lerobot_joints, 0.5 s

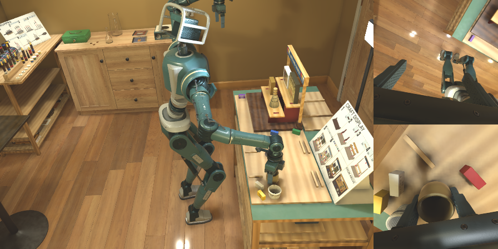R joints 113 103 -124 83 -94 77 -153, 281 -642 860, 0 0 -100, 70 71 0, 57. L joints -2 132 32 96 138 -107 27, 332 334 1273, 0 0 -100, 0 -100 0, 110. Torso joints 389. Base. Camera -252 -1645 2014, 12 80 -59, 97 -21 -9
{"right_j1.pos": 112.6, "right_j2.pos": 102.6, "right_j3.pos": -124.1, "right_j4.pos": 83.5, "right_j5.pos": -93.7, "right_j6.pos": 77.5, "right_j7.pos": -152.8, "right_grip.pos": 51, "left_j1.pos": -1.9, "left_j2.pos": 132.4, "left_j3.pos": 32.0, "left_j4.pos": 96.1, "left_j5.pos": 137.8, "left_j6.pos": -106.8, "left_j7.pos": 27.0, "left_grip.pos": 100, "t1.pos": 389.1, "forward.pos": 0.0, "left.pos": 0.0, "turn_left.pos": 0.0}

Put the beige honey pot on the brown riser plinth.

{"right_j1.pos": 112.5, "right_j2.pos": 104.2, "right_j3.pos": -115.2, "right_j4.pos": 90.8, "right_j5.pos": -95.6, "right_j6.pos": 86.7, "right_j7.pos": -147.5, "right_grip.pos": 48, "left_j1.pos": -1.9, "left_j2.pos": 132.4, "left_j3.pos": 32.0, "left_j4.pos": 96.1, "left_j5.pos": 137.8, "left_j6.pos": -106.8, "left_j7.pos": 27.0, "left_grip.pos": 100, "t1.pos": 389.1, "forward.pos": 0.2, "left.pos": 0.1, "turn_left.pos": 0.0}
